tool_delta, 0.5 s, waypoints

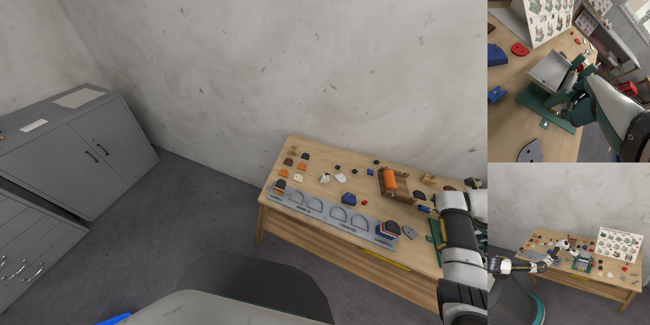R 756 595 170, 2 100 0, 92 -2 -40, 17, tips 15 31 124, 21 63 125, 4 63 125, -12 57 121, -28 59 109. Base. Camera 687, -1 76 65, 100 1 0

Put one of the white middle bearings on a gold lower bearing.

R500500500500500500511t500494500i500506500m500506500r500507500l499509500 B500500500
